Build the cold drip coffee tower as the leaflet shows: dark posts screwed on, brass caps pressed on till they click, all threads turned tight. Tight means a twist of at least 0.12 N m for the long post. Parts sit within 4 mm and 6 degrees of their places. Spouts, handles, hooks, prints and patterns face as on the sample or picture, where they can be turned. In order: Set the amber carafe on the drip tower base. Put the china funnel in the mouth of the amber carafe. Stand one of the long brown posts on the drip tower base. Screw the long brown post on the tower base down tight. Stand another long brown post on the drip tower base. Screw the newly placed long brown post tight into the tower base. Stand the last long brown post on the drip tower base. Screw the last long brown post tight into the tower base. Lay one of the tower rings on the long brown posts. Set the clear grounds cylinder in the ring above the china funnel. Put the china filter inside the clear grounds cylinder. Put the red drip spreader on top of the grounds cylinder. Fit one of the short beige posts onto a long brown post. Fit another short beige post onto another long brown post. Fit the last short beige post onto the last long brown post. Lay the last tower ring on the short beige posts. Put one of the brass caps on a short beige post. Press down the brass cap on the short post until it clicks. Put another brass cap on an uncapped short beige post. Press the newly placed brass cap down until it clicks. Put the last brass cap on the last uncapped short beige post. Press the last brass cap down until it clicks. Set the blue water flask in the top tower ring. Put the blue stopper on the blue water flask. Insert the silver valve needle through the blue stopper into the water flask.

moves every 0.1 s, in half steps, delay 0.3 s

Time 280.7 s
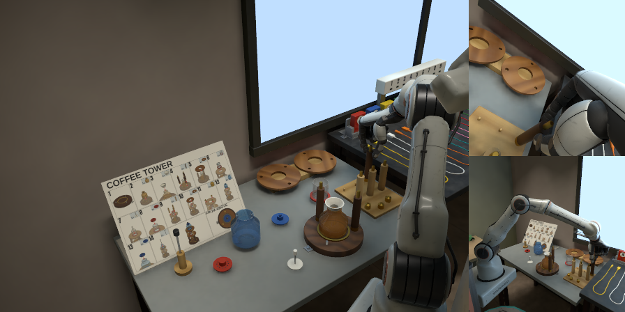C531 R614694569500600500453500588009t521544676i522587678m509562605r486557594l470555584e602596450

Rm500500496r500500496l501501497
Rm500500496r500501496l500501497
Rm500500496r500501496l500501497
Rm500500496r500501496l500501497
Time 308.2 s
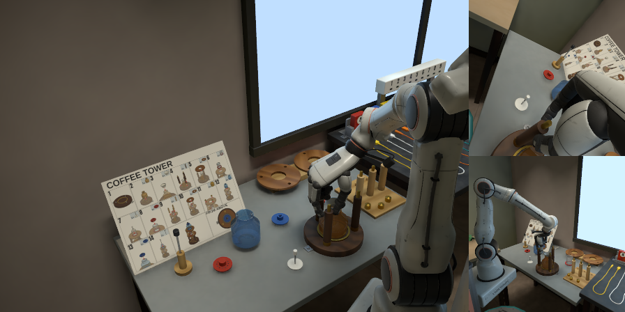C531 R557691484499600499401499486012t522541677i522587678m510563599r486559588l469558579e584576406

Rt490510499i508491499
Rt501511499i500489498
Rt510514498i494486496
Rt512514498i492485495
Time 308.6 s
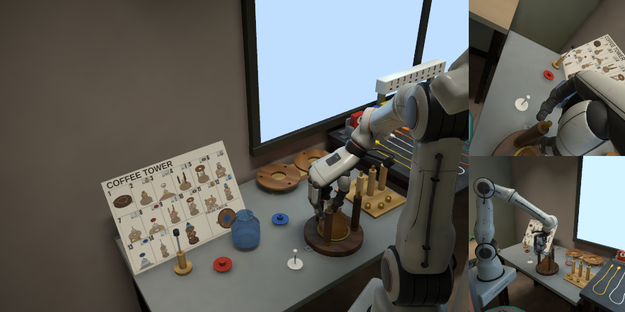C531 R557691484499600499401499486008t506545677i537585678m510563599r486559588l469558579e584576406

Rt513507500i494489496
Rt513507499i494489496
Rt514508498i494489495
Rt514509497i493488494
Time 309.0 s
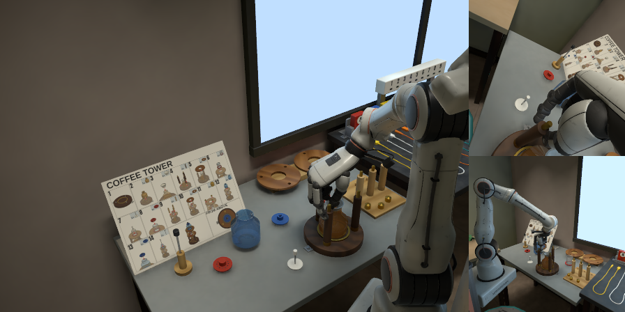C531 R557691484499600499401499486000t506554676i537578678m510563599r486559588l469558579e584576406

Rt514510496i493488494
Rt514512496i493487494
Rt514513496i495486495
Rt513515495i497486495
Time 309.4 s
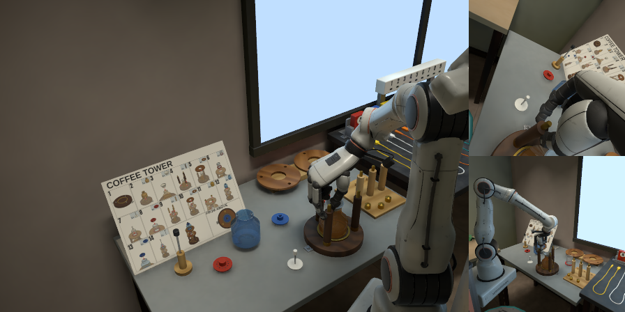C531 R557691485499600499401499486001t510550676i533581678m510563599r486559588l469558579e584576406

hold
Rt505497500i499503500
Rt503494500i499506500
Rt502495500i500506500
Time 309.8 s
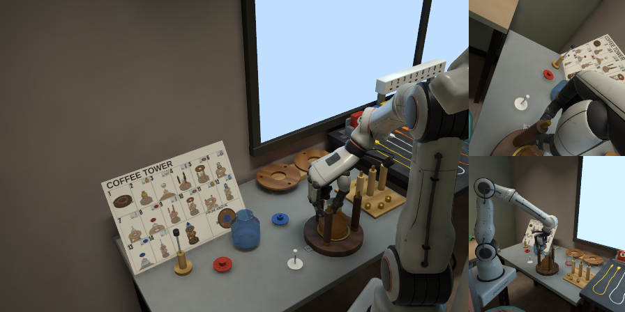C531 R557691485499600499401499486006t518546677i523583678m510563599r486559588l469558579e584576406

Rt494498500i505503500
Rt486503500i512498500
Rt483508500i516493500
Rt488510500i512491500
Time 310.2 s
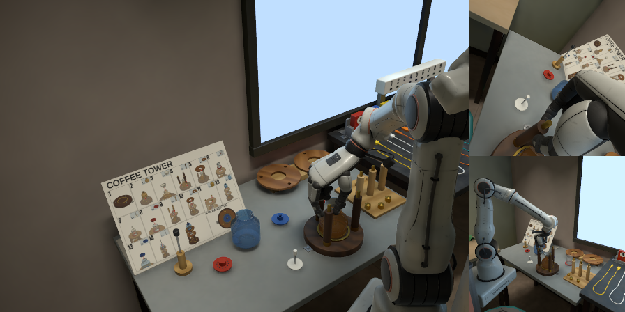C531 R557691484499600499401499486014t522541676i522588678m510563599r486559588l469558579e584576406

Rt497510499i503490499
Rt507512499i496488497
Rt512514498i493485495
Rt513508499i494488496
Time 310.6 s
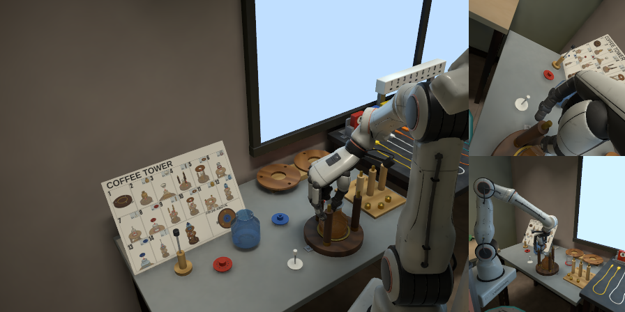C531 R557691484499600499401499486005t504547677i539583678m510563599r486559588l469558579e584576406

Ri493489496
Rt513507498
Rt513509498i493488495
Rt513511496i493488494
